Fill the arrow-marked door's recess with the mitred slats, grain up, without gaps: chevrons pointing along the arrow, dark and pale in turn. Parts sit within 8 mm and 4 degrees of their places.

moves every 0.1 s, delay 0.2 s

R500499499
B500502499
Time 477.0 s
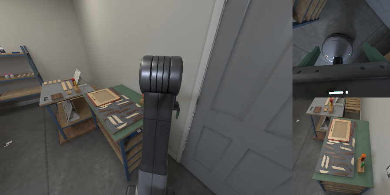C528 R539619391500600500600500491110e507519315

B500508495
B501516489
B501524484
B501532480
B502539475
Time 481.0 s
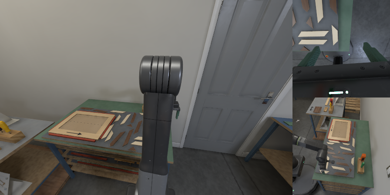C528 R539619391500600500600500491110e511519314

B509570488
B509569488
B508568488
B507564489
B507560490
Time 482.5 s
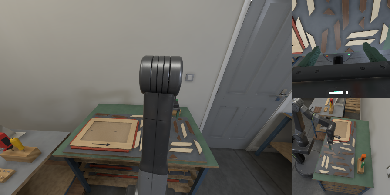C528 R539619391500600500600500491110e507519315

hold
hold
R505502506500494500460
R511505514500488500460
R518510523500481500460
R523515529500476500500
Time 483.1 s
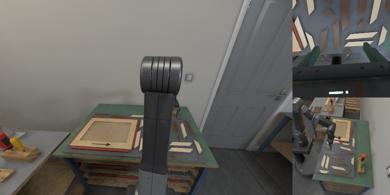C528 R542620396500600500600500503106e508520318

R527521534501471500460
R530525538501468500465
R531527539501467500500
R531530539500467499500
R531531539501466499500
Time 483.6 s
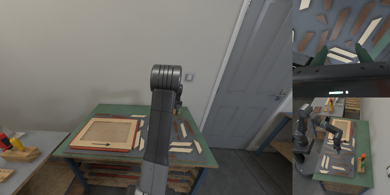C528 R558633415499600500583501556053e518531340

R531533540501466500500
R531534539501467500500
R531536539501467499500
R530536540501466499500
R530537539501467500500
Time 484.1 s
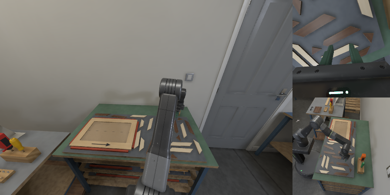C528 R575652436500600499534501594039e530553362

R527534535501471500500
R522528529501476499500
R515519520501483499500
R509512512501489500500
R504504505501494500500
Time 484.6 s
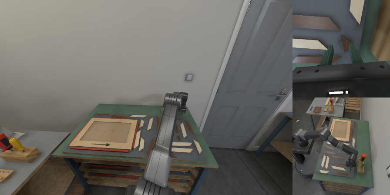C528 R587667450500600499492501600039e539580376

hold
R499499500
hold
R499501500
R499506501500498499500
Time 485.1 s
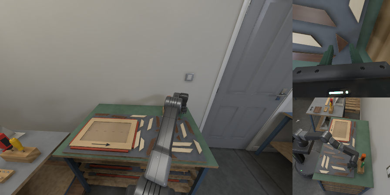C528 R588668452500600500486500599039e540583378

R499513503500496499500
R499514502
R499510500
R499505499501500500500
R499503499
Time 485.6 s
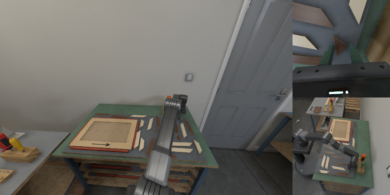C528 R588674453500600499483501599039e540586379

hold
R499500499
hold
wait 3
R499498498
hold
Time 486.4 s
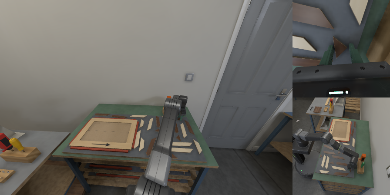C528 R588675453500600500483500599039e540587379

hold
hold
R499499499500500500461
hold
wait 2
R499497499
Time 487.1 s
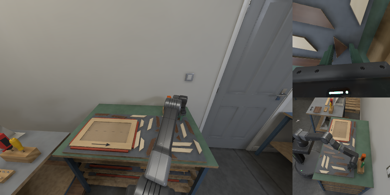C528 R588675453500600500483500599030e540586379

R499489499
R497481498500501500500
R489478494500506500500
R478479488500512500500
R464484480500519500500
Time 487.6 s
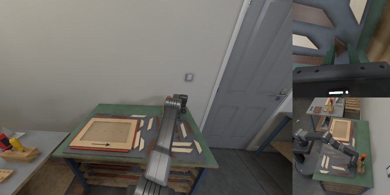C528 R586669452500600500487500599030e538581377

R453489474500526500500
R445495470500531500500
R441498467499533500500
R440499466499534500500
R440499466500534500500
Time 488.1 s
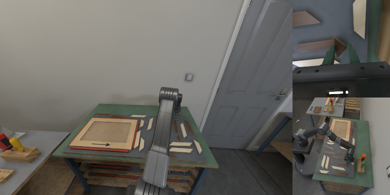C528 R565664441500600501529499596030e524558368

R440499467500534501500
R440499466500534501500
R440499466499535501500
R440499467499535500500
R440499467500534500500
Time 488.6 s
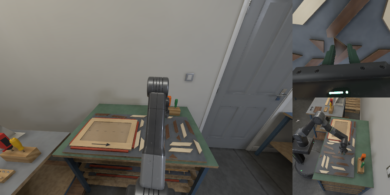C528 R529664422500600500584500554030e507542357

R441499467500534501500
R441499466500535501500
R441500467500535501500
R440499467500534501500
R441499467500534501500
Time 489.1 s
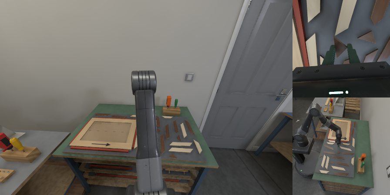C528 R497664405501600500600499493030e491534346

R441501467500535501500
R442504467499534501500
R448505470499530501500
R456505476500525501500
R469504483500518501500
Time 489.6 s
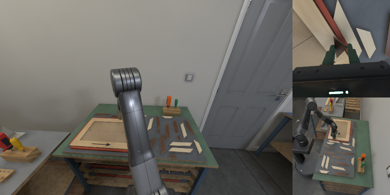C528 R468665390501600500581499441030e475531336

R481503490500512501500
R492501495
R498500498500502500500
hold
hold
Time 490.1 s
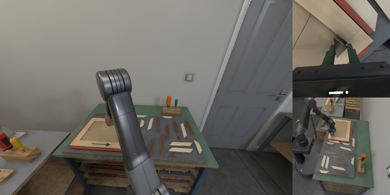C528 R456667383500600500564500423030e470532333

hold
hold
R502500500
hold
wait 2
R502501501
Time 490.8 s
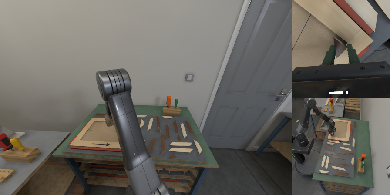C528 R456667384500600500564500423030e470532334

R502503502
R501505502
R500505500
R501506499
R501507499
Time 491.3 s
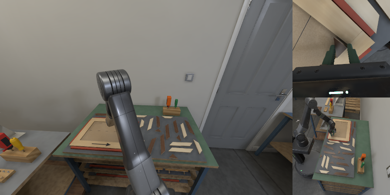C528 R457669385500600500564500423030e469533335

R502505498
R503501497
R503499496
R502499497
hold
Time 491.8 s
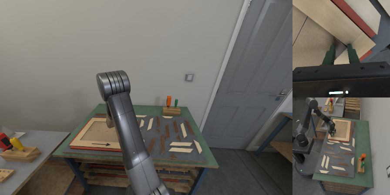C528 R457671384500600500564500423030e469534336

hold
R502500498499500500510
R502500498500500500509
R501499498500500500500
hold
hold
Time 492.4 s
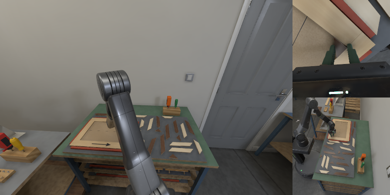C528 R458671384500600500564500423033e469534336

R501500499
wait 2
R507494502500502500500
R514488505500505500500
R525485511500509500500
R535487515500513500500
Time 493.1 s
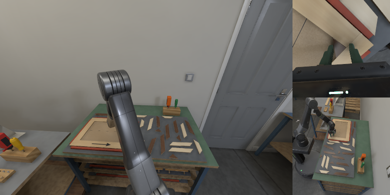C528 R460669385500600500561500421039e471532336

R546491520500518500500
R552494523500520500500
R555496525500521500500
R556498525500522500500
R556500525501522499500
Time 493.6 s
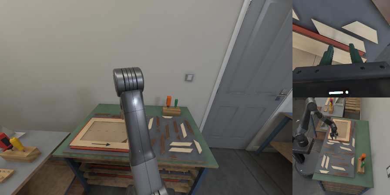C528 R487665396499600499529500404039e485532340

R555500525501521499500
R555501525500521499500
R554504524500521499500
R548505521500519499500
R540505518501516499500
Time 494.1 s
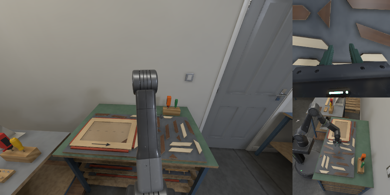C528 R514666408499600499493499400039e500536350

R528504512501511500500
R518503508500506500500
R508501503500503499500
hold
R500499499
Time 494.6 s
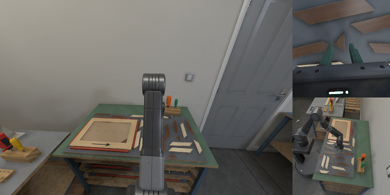C528 R528668414500600500475500403039e507541355

hold
R500501500
R499507500500499500500
R498514501
R499515501500499500500
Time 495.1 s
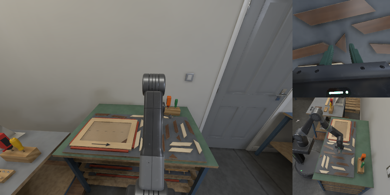C528 R528669415500600500475500403039e507542356

R500511500
R500506499
R500504499
hold
hold
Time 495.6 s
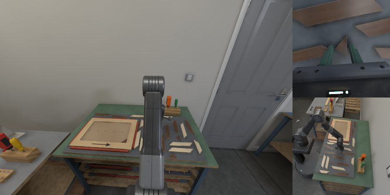C528 R528675415500600500476500403039e507545359

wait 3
R499499498
hold
R499499499
hold
hold
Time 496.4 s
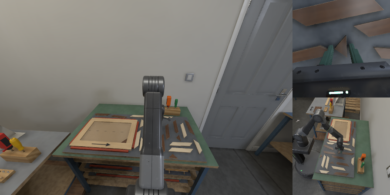C528 R527675415500600500476500403039e507545359

R500499499501500500461
hold
hold
hold
hold
hold
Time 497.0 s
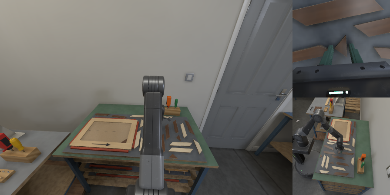C528 R527675415500600500476500403030e507544359

R500498499
R500491499
R498482500
R490478502500502500500
R479480505500506500500
R465485508499510500500
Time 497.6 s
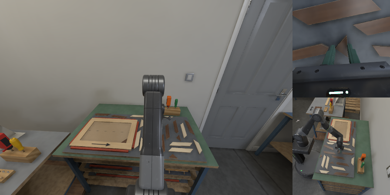C528 R527670415500600501476501403030e506541356

R454490511500513500500
R446495513500514500500
R442498513500515501500
R440500514500516501500
R440500514500517501500
